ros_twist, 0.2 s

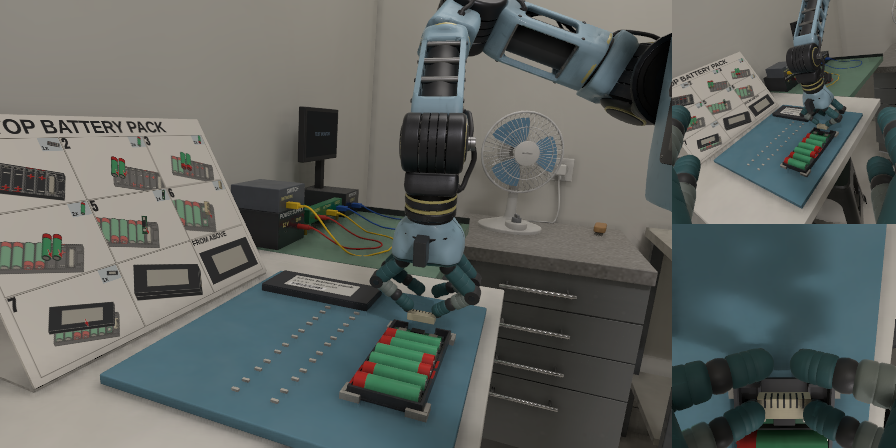R 381 -81 39, -7 -20 -98, -95 32 0, 8, tips 19 -13 106, 19 11 105, -19 19 109, -19 -19 109. L 312 329 289, 35 -94 -7, -91 -32 -26, 112, tips 19 66 131, 19 -66 131, -19 -66 131, -19 66 131. Base. Camera 474 488 276, 5 -97 -22, -100 -6 4

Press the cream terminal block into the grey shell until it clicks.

right_twist: {linear: {x: 0.000, y: 0.000, z: 0.000}, angular: {x: 0.00, y: 0.00, z: 0.00}}
right_gripper: {position: 0.007}
right_thumb: {thumb_x: 0.000, thumb_y: 0.000, thumb_z: 0.000}
right_index: {index_x: 0.000, index_y: 0.000, index_z: 0.000}
right_middle: {middle_x: 0.000, middle_y: 0.000, middle_z: 0.000}
right_ring: {ring_x: 0.000, ring_y: 0.000, ring_z: 0.000}
left_twist: {linear: {x: 0.000, y: 0.000, z: 0.000}, angular: {x: 0.00, y: 0.00, z: 0.00}}
left_gripper: {position: 0.112}
left_thumb: {thumb_x: 0.000, thumb_y: 0.000, thumb_z: 0.000}
left_index: {index_x: 0.000, index_y: 0.000, index_z: 0.000}
left_middle: {middle_x: 0.000, middle_y: 0.000, middle_z: 0.000}
left_ring: {ring_x: 0.000, ring_y: 0.000, ring_z: 0.000}
cmd_vel: {linear: {x: 0.000, y: 0.000}, angular: {z: 0.00}}
